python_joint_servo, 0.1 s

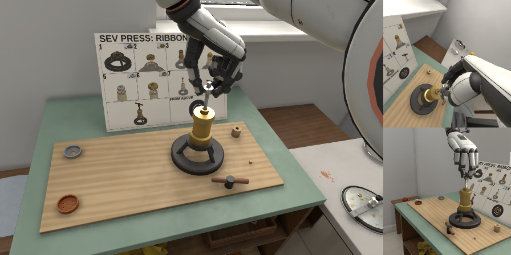R joints 0 51 48 -72 111 69, 762 -134 248, -1 0 -100, -22 -98 0, 18, tips 21 45 176, 34 84 177, 9 84 177, -14 61 80, -31 59 72. Torso joints 531. Camera 343 163 559, 64 -40 -65, -46 -88 10
arm.servo_j([-0.002, 0.887, 0.837, -1.254, 1.932, 1.213])
arm.gripper.move(0.018)
arm.move_thumb(0.021, 0.045, 0.176)
arm.move_index(0.034, 0.084, 0.177)
arm.move_middle(0.009, 0.084, 0.177)
arm.move_ring(-0.014, 0.061, 0.080)
arm.move_little(-0.031, 0.059, 0.072)
torso.move(0.531)

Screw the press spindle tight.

arm.servo_j([-0.002, 0.887, 0.834, -1.254, 1.936, 1.209])
arm.gripper.move(0.021)
arm.move_thumb(0.021, 0.043, 0.176)
arm.move_index(0.034, 0.086, 0.177)
arm.move_middle(0.009, 0.087, 0.177)
arm.move_ring(-0.014, 0.062, 0.079)
arm.move_little(-0.030, 0.059, 0.072)
